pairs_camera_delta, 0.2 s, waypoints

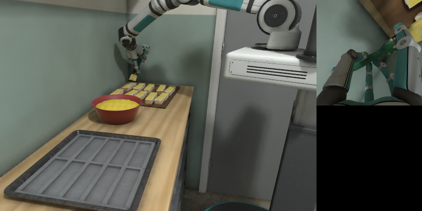R -116 -281 1411, 21 31 93, -93 -22 28, 18, tips 0 -17 147, 89 -29 145, 10 13 147, -11 14 147, -96 -31 142. Base. Camera 1205, 2 -94 -34

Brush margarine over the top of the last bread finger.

position x=+14 y=+8 z=-1 rotation rx=-3.2 ry=+4.9 rz=+6.4 grip=-15 thumb thumb_x=-1 thumb_y=+30 thumb_z=-21 index index_x=+1 index_y=+0 index_z=+0 middle middle_x=+1 middle_y=-20 middle_z=-9 ring ring_x=+3 ring_y=-24 ring_z=-14 little little_x=+0 little_y=+0 little_z=+0 | base forward=+0 left=+0 turn_left=+0.0
